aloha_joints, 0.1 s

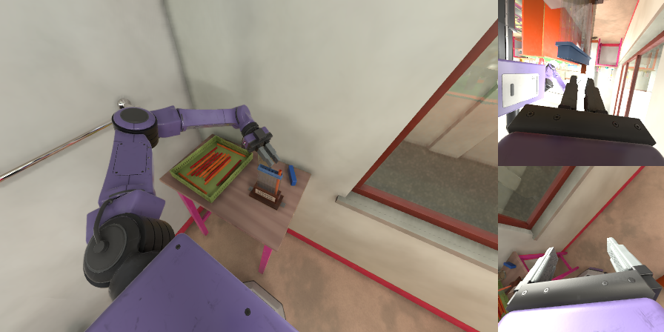R joints 137 136 88 141 43 124 -7, 299 -479 293, 58 -6 -81, -46 -84 -27, 94. L joints 108 59 57 86 142 96 43, 487 202 229, -29 -89 -36, 94 -33 6, 18. Torso joints 772. Base. Head 35 49. Camera 114 45 657, 54 38 -75, 57 -82 0
[1.876, 1.031, 1.000, 1.493, 2.482, 1.675, 0.757, 0.19, 2.383, 2.374, 1.543, 2.466, 0.748, 2.172, -0.114, 1.00, 0.772, 0.000, 0.000, 0.000, 0.610, 0.855]

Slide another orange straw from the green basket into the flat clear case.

[1.970, 1.068, 0.970, 1.480, 2.279, 1.808, 0.626, 0.24, 2.383, 2.374, 1.544, 2.467, 0.748, 2.172, -0.114, 1.00, 0.772, 0.000, 0.000, 0.000, 0.610, 0.855]
